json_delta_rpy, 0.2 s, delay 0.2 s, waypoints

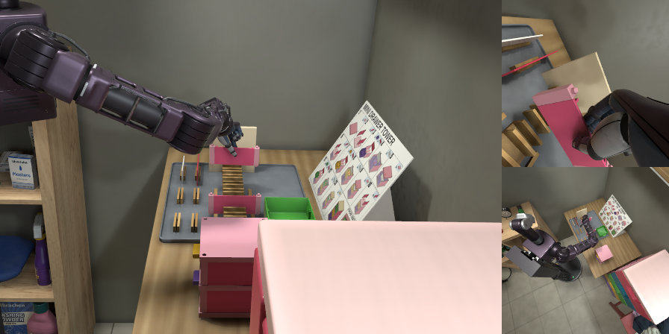R 610 9 914, 43 -14 -89, 49 87 10, 0, tips 13 32 104, 20 44 105, 6 44 105, -8 34 49, -18 33 45. Base. Camera -156 -1198 1525, 51 75 -42, 84 -55 5

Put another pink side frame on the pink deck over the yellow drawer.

{"arm": {"position": {"x": -7.0, "y": -10.5, "z": 81.8}, "rotation": {"roll": 0.8, "pitch": 0.0, "yaw": -0.3}, "grip": 0.01, "thumb": {"thumb_x": 0.8, "thumb_y": 6.7, "thumb_z": -2.1}, "index": {"index_x": -0.8, "index_y": -3.5, "index_z": -1.2}, "middle": {"middle_x": -0.6, "middle_y": -3.9, "middle_z": -1.8}, "ring": {"ring_x": 0.0, "ring_y": 0.1, "ring_z": -0.2}, "little": {"little_x": 0.0, "little_y": 1.0, "little_z": -1.0}}, "base": {"forward": -0.1, "left": -0.1, "turn_left": 0.0}}
